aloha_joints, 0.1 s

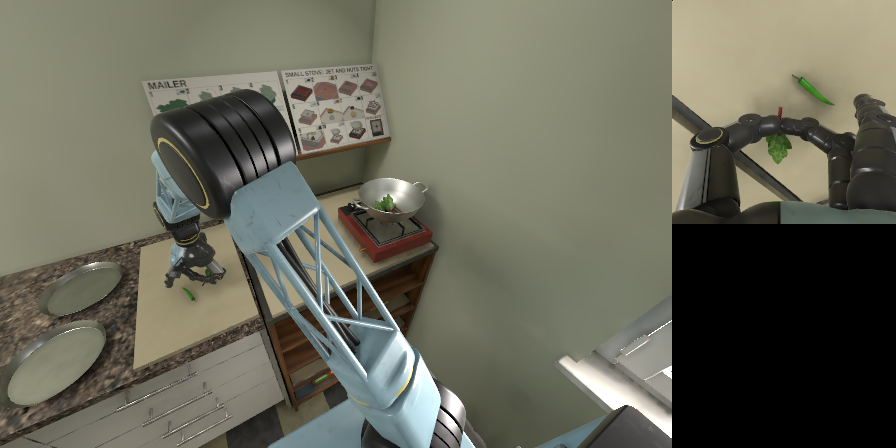R joints -32 31 -8 99 9 46 -38, 680 315 66, 4 7 -100, 55 83 8, 0, tips 0 -16 158, 30 99 175, 0 4 158, -30 100 175. Torso joints 472. Camera 18 167 724, 70 -35 -63, -45 -89 0
[-0.554, 0.548, -0.138, 1.727, 0.165, 0.810, -0.663, 0.00, 0.000, -0.016, 0.158, 0.030, 0.099, 0.175, 0.000, 0.004, 0.158, -0.030, 0.100, 0.175, 0.472]

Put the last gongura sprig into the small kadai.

[-0.488, 0.471, -0.129, 1.776, 0.179, 0.819, -0.733, 0.00, 0.000, -0.008, 0.153, 0.030, 0.099, 0.175, 0.000, -0.004, 0.153, -0.030, 0.098, 0.176, 0.472]
